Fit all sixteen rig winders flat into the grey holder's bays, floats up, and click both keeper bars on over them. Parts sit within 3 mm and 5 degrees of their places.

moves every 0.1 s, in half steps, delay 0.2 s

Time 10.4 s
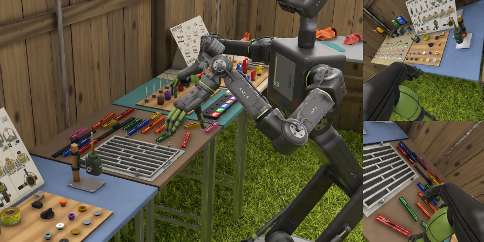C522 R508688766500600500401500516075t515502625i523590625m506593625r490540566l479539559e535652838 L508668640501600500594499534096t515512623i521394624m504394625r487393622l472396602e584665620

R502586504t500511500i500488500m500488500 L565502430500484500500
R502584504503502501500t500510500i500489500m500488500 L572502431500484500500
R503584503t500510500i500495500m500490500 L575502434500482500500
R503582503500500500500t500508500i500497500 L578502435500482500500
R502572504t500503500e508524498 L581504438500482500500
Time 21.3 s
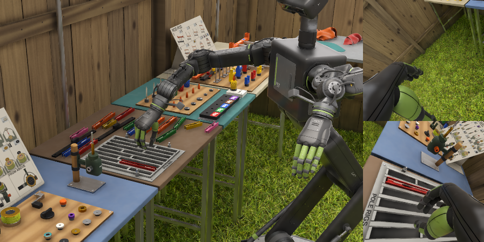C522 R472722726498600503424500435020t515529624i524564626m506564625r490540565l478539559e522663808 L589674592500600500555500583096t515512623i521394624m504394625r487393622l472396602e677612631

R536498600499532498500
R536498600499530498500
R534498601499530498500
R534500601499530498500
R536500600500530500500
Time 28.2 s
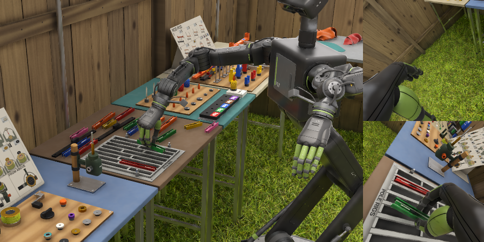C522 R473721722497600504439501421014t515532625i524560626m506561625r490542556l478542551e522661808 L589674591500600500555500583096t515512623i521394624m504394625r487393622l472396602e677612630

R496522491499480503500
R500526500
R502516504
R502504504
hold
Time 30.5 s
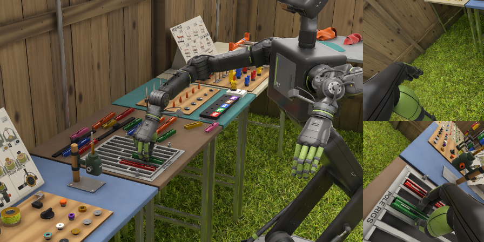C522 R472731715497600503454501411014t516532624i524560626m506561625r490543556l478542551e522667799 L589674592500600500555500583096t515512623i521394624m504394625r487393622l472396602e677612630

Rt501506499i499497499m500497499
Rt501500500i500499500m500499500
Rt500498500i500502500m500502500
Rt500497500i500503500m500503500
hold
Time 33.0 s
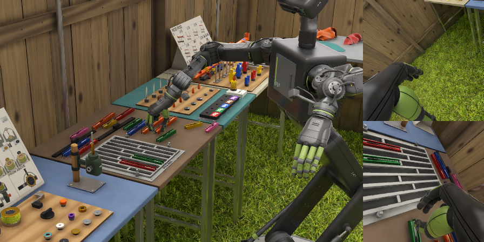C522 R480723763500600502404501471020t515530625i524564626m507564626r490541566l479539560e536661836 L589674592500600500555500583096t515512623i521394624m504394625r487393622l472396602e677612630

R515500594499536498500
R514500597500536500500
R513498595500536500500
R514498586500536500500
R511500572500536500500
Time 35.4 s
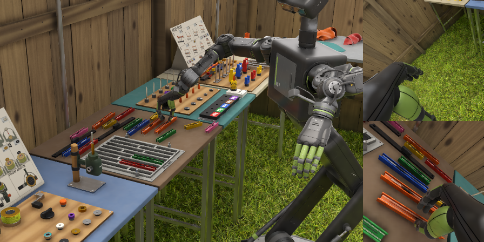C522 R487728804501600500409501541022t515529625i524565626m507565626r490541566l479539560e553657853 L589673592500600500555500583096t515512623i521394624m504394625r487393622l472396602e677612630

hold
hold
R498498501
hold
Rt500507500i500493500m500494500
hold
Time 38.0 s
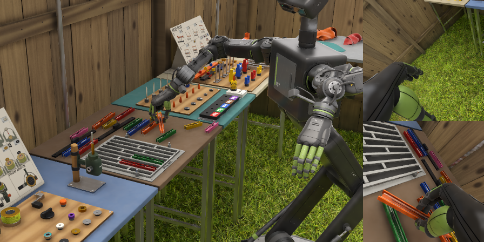C522 R481721780500600503401501489014t515532625i524560626m506561625r490542557l478541551e545658846 L589674592500600500555500583096t515512623i521394624m504394625r487393622l472396602e677612630

R482500418502462499500e459500451
R481498416501462502500
R482498418499464503500
R482498418501464502500
R482498418501462502500
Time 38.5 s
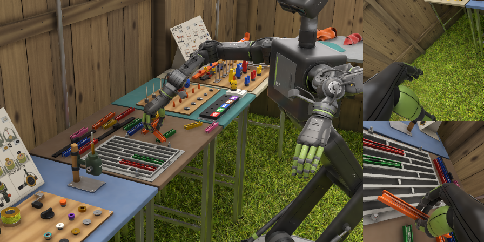C522 R475721757499600505410501456014t515532625i524560626m506561625r490543556l478542551e533659833 L589674592500600500555500583096t515512623i521394624m504394625r487393622l472396602e677612630

R482498418501464502500
R481498421501464502500
R484496432501464502500
R488498446499462503500e484498452
R492502464499462503500e490502465
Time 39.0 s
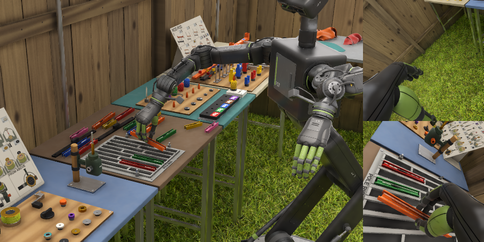C522 R470721734497600505431502428014t515532625i524560626m506561625r490543556l478542551e524661816 L589674592500600500555500583096t515512623i521394624m504394625r487393622l472396602e677612630

R495508480501466502500e494506474
R498518492501480502500
R500524500
R502518504498498501500
Rt503512496i498492497
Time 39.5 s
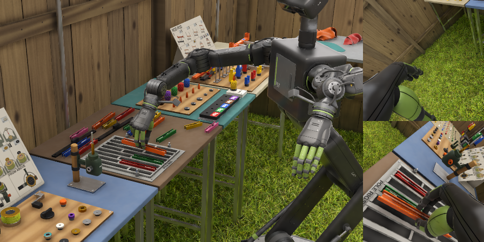C522 R468723725495600504455501411014t515532625i524560626m506561625r490543556l478542551e522662806 L589674592500600500555500583096t515512623i521394624m504394625r487393622l472396602e677612630

hold
hold
hold
hold
R502496504
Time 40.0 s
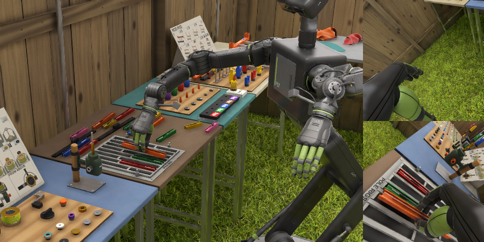C522 R468726725494600504456501410014t515532624i524560626m506561625r490543556l478542551e522664806 L589674591500600500555500583096t515512623i521394624m504394625r487393622l472396602e677612630

hold
R502496504
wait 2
R502506504
R504514505501498497500
R503516503
R503514501500500500500
R505510502
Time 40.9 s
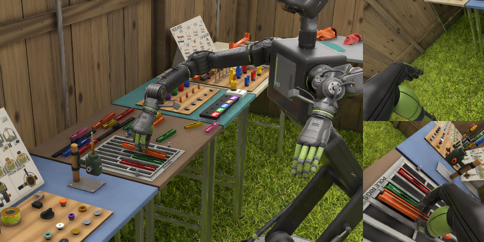C522 R468727725495600504457501410014t515532624i524560626m506561625r490543556l478542551e522664806 L589674591500600500555500583096t515512623i521394624m504394625r487393622l472396602e677612630

R509506500
hold
R503500501
hold
hold
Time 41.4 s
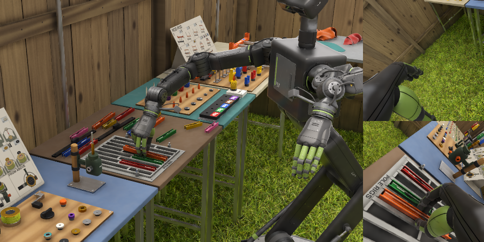C522 R469730725495600504456501410014t515532624i524560626m506561625r490543556l478542551e523666806 L589674592500600500555500583096t515512623i521394624m504394625r487393622l472396602e677612630

Rt501509498i499494499m500497499
Rt500503499i500498499m500499499
Rt500499500i500501500m500501500
Rt500497500i500503500m500503500
R503498503
hold
R499494503t501500500i500502500r500499502l500499501
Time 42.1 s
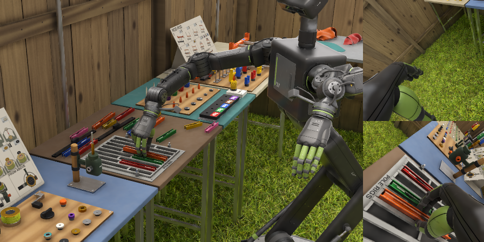C522 R469730725495600504457502410017t514530624i524562626m507562625r490543556l478542551e523666806 L589674592500600500555500583096t515512623i521394624m504394625r487393622l472396602e677612630

R501478502r501497503l501497503
R502460504500502500500r500498506l501498505
R499460512500516500500r500499504
R497472521497530499500i500500499r500500503l500500502
R495484537497536499500r500500502l500501503
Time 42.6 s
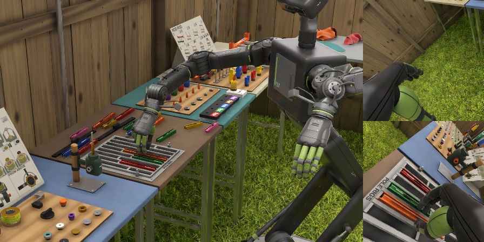C522 R469726725495600504456502410021t515529624i524565626m507564625r490540559l479539554e522664807 L589674591500600500555500583096t515512623i521394624m504394625r487393622l472396602e677612630

R493494552499538498500r500500502e508486536
R487498568499538498500r500500502l500500502
R485498582499538498500r500500502l500500501
R485498586497536499500r500500502
R485498586497536499500l501500501
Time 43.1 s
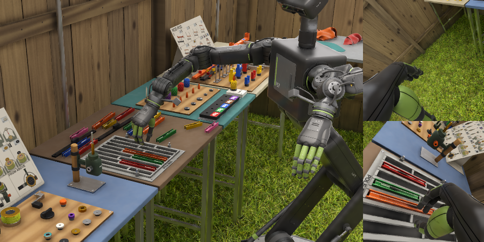C522 R467722736497600504430501429020t515529624i524565625m507564625r490540564l478540558e524660816 L589674592500600500555500583096t515512623i521394624m504394625r487393622l472396602e677612630

R487498586500536500500
R487498586500536500500e521492541
R485498586499538498500l500499501e523490540
R486498588499538498500e520492535
R485500586500536500500
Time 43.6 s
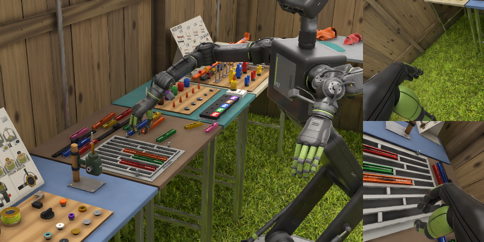C522 R463722759499600504410501457020t515529624i524565625m507564625r490540566l479540559e530660829 L589674592500600500555500583096t515512623i521394624m504394625r487393622l472396602e677612630

R485500586498536501500
R485498586498538501500
R486498584500538500500
R488498574500538500500
R490500560498536501500
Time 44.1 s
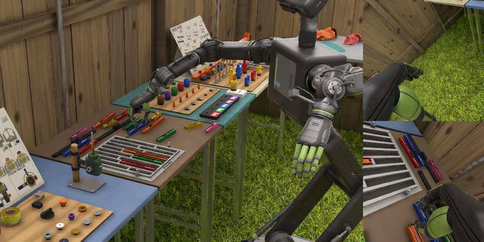C522 R459722782500600502400500491020t515529624i524565625m507564625r490540566l479539560e536658838 L589674592500600500555500583096t515512623i521394624m504394625r487393622l472396602e677612630

R493508541498536501500
R497514526500538500500e490504487
R498520510500538500500e487506482
R499520503498534501500e486510480
R502514499500522500500
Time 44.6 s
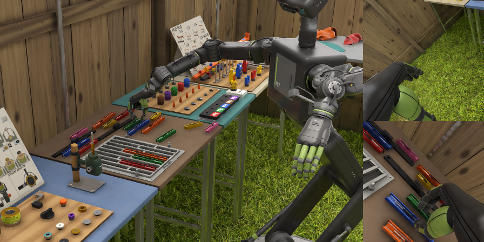C522 R457724796501600501404500527020t515529624i524565625m507564625r490540566l479539560e538659839 L589674592500600500555500583096t515512623i521394624m504394625r487393622l472396602e677612630

hold
R501498502500500500500
hold
R501500502t500499500i500501500m500502500
R504514500
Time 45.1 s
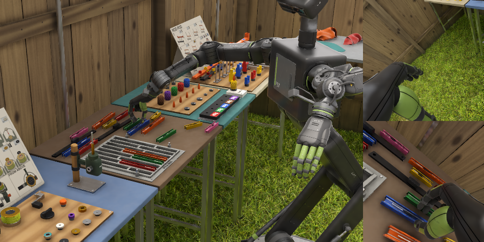C522 R456727796500600501409500542020t515529624i524565625m507564625r490540566l479539560e536661836 L589674592500600500555500583096t515512623i521394624m504394625r487393622l472396602e677612630

R505524497499500498500
R504522498t500499500
R502512499
R506504499
R510502498
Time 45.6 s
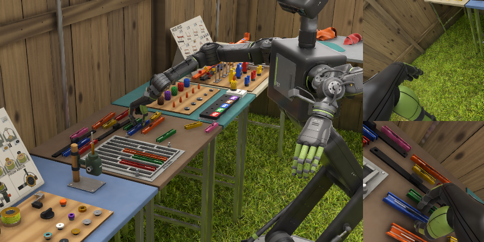C522 R457731796501600500409501542023t515528624i524566625m507566625r490540566l479539560e535662835 L589674592500600500555500583096t515512623i521394624m504394625r487393622l472396602e677612630

R508504498
R503506501
hold
hold
R500500500
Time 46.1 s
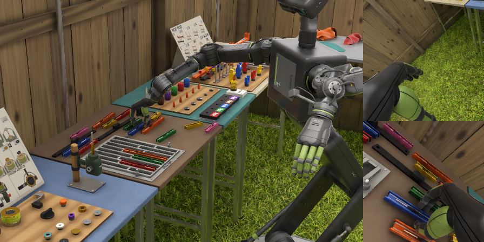C522 R458733796501600500409501542023t515528624i524566625m507566625r490540566l479539560e536663835 L589674592500600500555500583096t515512623i521394624m504394625r487393622l472396602e677612630

hold
Rt500505500i500496500m500495500
hold
Rt500505500i500496500m500495500
Rt500499500i500496500m500495500
Rt500501499i500501500m500499499
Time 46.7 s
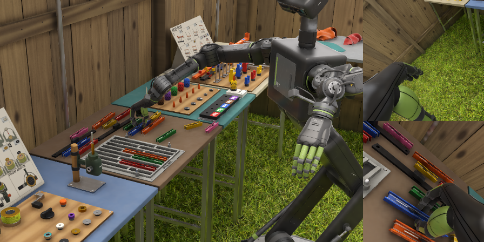C522 R458733796501600500409501542017t515531625i524563625m507562626r490540566l479539560e536663835 L589674592500600500555500583096t515512623i521394624m504394625r487393622l472396602e677612630

Rt500507498i499499499m500498498l500500499
Rt501512497i499497499m499497498r500500497l501500497
Rt501513497i499495499m499495498
R501494502t501511497r500500497l501501497
R501472502m500494498r500500497l501501497
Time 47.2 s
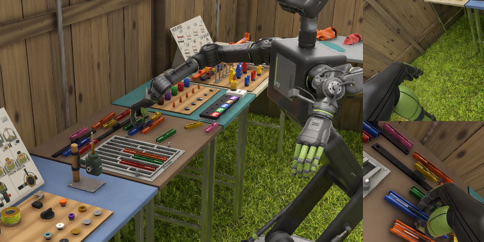C522 R458733796501600500409501542014t515533624i523562625m506561625r490540564l479539558e536663835 L589674592500600500555500583096t515512623i521394624m504394625r487393622l472396602e677612630

R502452499500498500500
R502450490500484500500r500500497l500500498
R502458481503470501500
R504468465503464501500t500510497r500501497l500500498
R504474447500462500500
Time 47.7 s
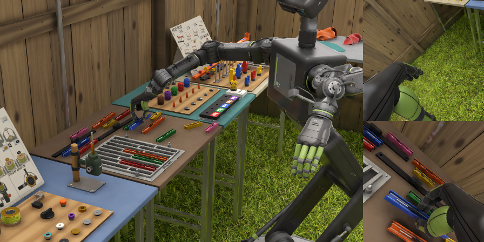C522 R458725794501600501406501535014t515533624i523562625m506561625r490540560l479540554e536660837 L589674592500600500555500583096t515512623i521394624m504394625r487393622l472396602e677612630

R505486429502462499500e485492483
R507494415502462499500r499501498l500501499e478496471
R509498410500464500500e475500465
R509500410500464500500
R507498411501462502500r500502499l500501499
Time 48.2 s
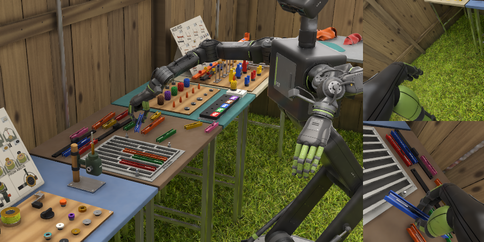C522 R459720777501600503400501500014t515533624i523562625m506561625r490541557l479540552e534658834 L589674592500600500555500583096t515512623i521394624m504394625r487393622l472396602e677612630

R507498411501462502500
R508498413503464501500
R508498413503464501500
R508498413501462502500
R508498413501462502500e481500449
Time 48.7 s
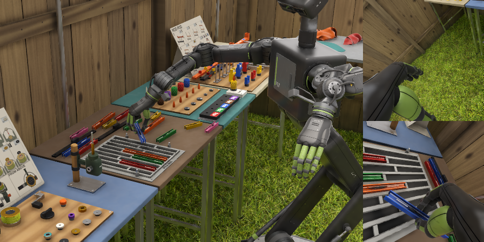C522 R461721752499600505406501466014t515533624i523562625m506561625r490543556l478542551e528660823 L589674592500600500555500583096t515512623i521394624m504394625r487393622l472396602e677612630

R509498414501464502500e481498445
R508498413500464500500e483500440
R509498414500464500500e484500437
R507496415499462503500
R507496426499462503500
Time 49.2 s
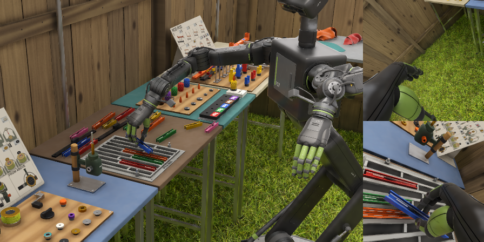C522 R463721728497600505424501435014t515533624i523562625m506561625r490543556l478542551e522660808 L589674592500600500555500583096t515512623i521394624m504394625r487393622l472396602e677612630

R506498442501462502500
R505504463502464504500
R505508478499466503500
R503516492499478503500
R500522500
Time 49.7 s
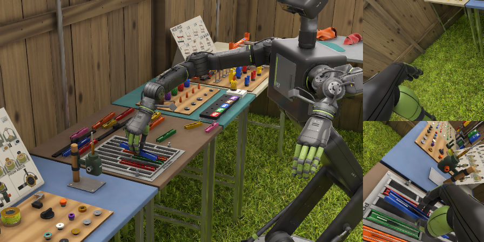C522 R464721711494600505451501413014t515533624i523562625m506561625r490543556l478542551e520662793 L589674591500600500555500583096t515512623i521394624m504394625r487393622l472396602e677612631

R501516502
R501504502500500500500
hold
hold
R502506504500496500500
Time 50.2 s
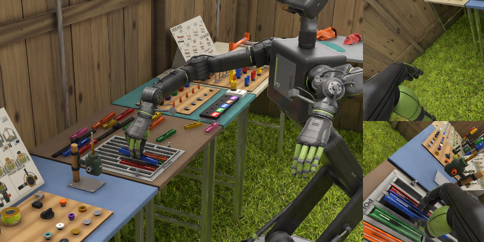C522 R464725710493600504457500410014t515533624i523562625m506561625r490543556l478542551e520665791 L589674592500600500555500583096t515512623i521394624m504394625r487393622l472396602e677612631

R503516505502494499500
R504518505
R505514502500498500500
R506510499
R506506499
